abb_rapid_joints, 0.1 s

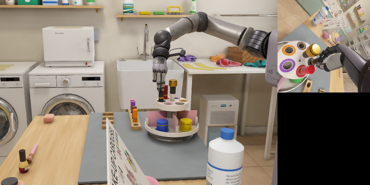R joints 121 49 52 93 -49 -43 -37, 546 -124 201, 3 2 -100, 50 86 3, 19, tips 13 23 105, 20 55 105, 6 54 106, -8 36 47. Torso joints 834. Base. Camera 1023 927 486, -33 -91 -26, -94 34 1
MoveAbsJ [120.7,49.1,52.5,92.6,-48.7,-42.6,-37.1], vmax, fine, tool0;
g_MoveTo 18.8;
Set_thumb [12.7,23.4,104.6];
Set_index [20.4,55.3,105.1];
Set_middle [5.7,54.5,105.6];
Set_ring [-8.4,35.9,47.0];
Set_torso [833.7];
Set_base [0.0,0.0,0.0];

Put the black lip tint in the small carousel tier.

MoveAbsJ [124.0,49.4,52.2,92.0,-49.1,-44.8,-36.0], vmax, fine, tool0;
g_MoveTo 27.5;
Set_thumb [13.0,20.2,104.6];
Set_index [20.3,58.8,105.1];
Set_middle [5.7,59.6,105.6];
Set_ring [-8.4,34.4,51.0];
Set_base [0.0,-0.1,0.0];
